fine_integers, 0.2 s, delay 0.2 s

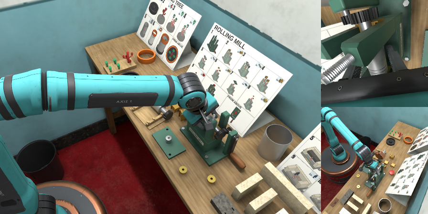R 711 -228 125, 46 -8 -88, -87 14 -47, 51. Camera 226 -553 800, 43 53 -73, 77 -64 0
71142,-22841,12473,-18023,21153,-5271,5144

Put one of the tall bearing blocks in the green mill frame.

68091,-21505,18718,-17218,21530,-5189,4744
